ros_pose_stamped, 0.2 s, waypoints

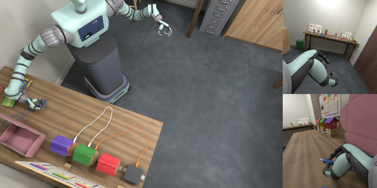R 199 -547 39, 31 70 -64, 92 -39 1, 3, tips 15 26 90, 16 45 92, 5 38 53. L 419 376 202, 60 -60 -53, -71 -71 0, 17, tips 14 -19 90, 14 -60 92, 5 -37 63. Base. Camera 948 -325 1210, -28 26 -92, 67 74 0
right_pose: {position: {x: 0.1994, y: -0.5467, z: 0.0388}, orientation: {x: -0.755, y: -0.500, z: -0.356, w: 0.231}}
right_gripper: {position: 0.0029}
right_thumb: {thumb_x: 0.0154, thumb_y: 0.0260, thumb_z: 0.0897}
right_index: {index_x: 0.0158, index_y: 0.0453, index_z: 0.0917}
right_middle: {middle_x: 0.0053, middle_y: 0.0377, middle_z: 0.0526}
left_pose: {position: {x: 0.4190, y: 0.3761, z: 0.2015}, orientation: {x: 0.808, y: -0.334, z: 0.448, w: 0.188}}
left_gripper: {position: 0.0170}
left_thumb: {thumb_x: 0.0140, thumb_y: -0.0188, thumb_z: 0.0904}
left_index: {index_x: 0.0139, index_y: -0.0598, index_z: 0.0916}
left_middle: {middle_x: 0.0049, middle_y: -0.0370, middle_z: 0.0629}
base: {forward: 0.0000, left: 0.0000, turn_left: 0.000}

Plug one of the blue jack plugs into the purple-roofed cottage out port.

right_pose: {position: {x: 0.2005, y: -0.5463, z: 0.0393}, orientation: {x: -0.760, y: -0.493, z: -0.358, w: 0.228}}
right_gripper: {position: 0.0000}
right_thumb: {thumb_x: 0.0154, thumb_y: 0.0310, thumb_z: 0.0867}
right_index: {index_x: 0.0178, index_y: 0.0363, index_z: 0.0857}
right_middle: {middle_x: 0.0052, middle_y: 0.0377, middle_z: 0.0531}
left_pose: {position: {x: 0.4192, y: 0.3760, z: 0.2015}, orientation: {x: 0.808, y: -0.334, z: 0.448, w: 0.188}}
left_gripper: {position: 0.0173}
left_thumb: {thumb_x: 0.0140, thumb_y: -0.0181, thumb_z: 0.0906}
left_index: {index_x: 0.0140, index_y: -0.0599, index_z: 0.0914}
left_middle: {middle_x: 0.0054, middle_y: -0.0369, middle_z: 0.0636}
base: {forward: 0.0000, left: -0.0003, turn_left: 0.001}
